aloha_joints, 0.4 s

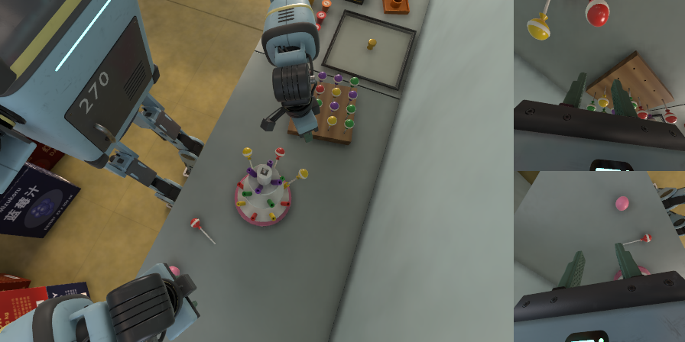R joints 104 68 -94 115 88 -87 -13, 411 -345 1008, 0 -1 -100, -87 49 0, 50. L joints 91 29 -90 97 63 -84 110, 520 128 939, 26 8 -96, -64 76 -11, 41. Torso joints 491. Base. Camera 532 -232 1609, -13 29 -95, 93 37 -1
[1.596, 0.503, -1.565, 1.689, 1.093, -1.472, 1.925, 0.38, 1.820, 1.179, -1.634, 2.002, 1.544, -1.527, -0.229, 0.46, 0.491, 0.000, 0.000, 0.000]

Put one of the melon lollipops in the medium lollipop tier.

[1.614, 0.449, -1.555, 1.275, 1.199, -1.430, 1.658, 0.38, 1.822, 1.179, -1.633, 2.002, 1.546, -1.528, -0.230, 0.46, 0.491, 0.000, 0.000, 0.000]
